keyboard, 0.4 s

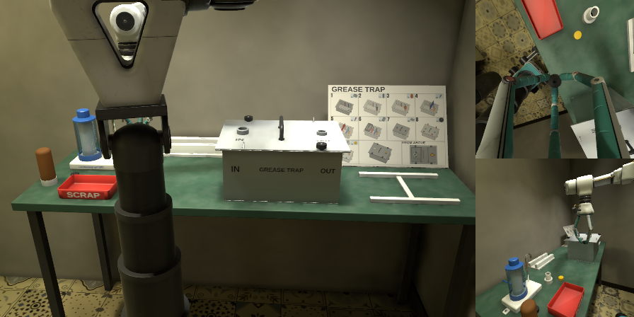R -294 369 1140, 0 100 0, 85 0 53, 22, tips 0 -17 198, 15 9 198, -14 9 199. Base. Camera 610, -1 39 92, 100 1 0

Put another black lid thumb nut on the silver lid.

> d87 r20 w30 q6 x15
